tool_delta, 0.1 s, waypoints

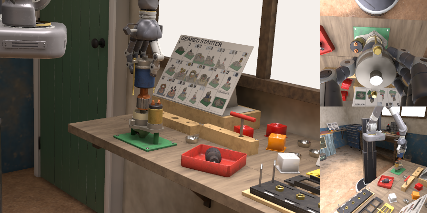R -36 314 1869, 0 100 0, -64 0 77, 68, tips 0 -44 176, 30 36 177, 0 47 178, -30 35 177. Base. Camera 1382, 1 23 97, 100 -5 0

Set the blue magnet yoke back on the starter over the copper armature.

R501500510500500499485t500529492i500487497m500477496r500489498 B500500500
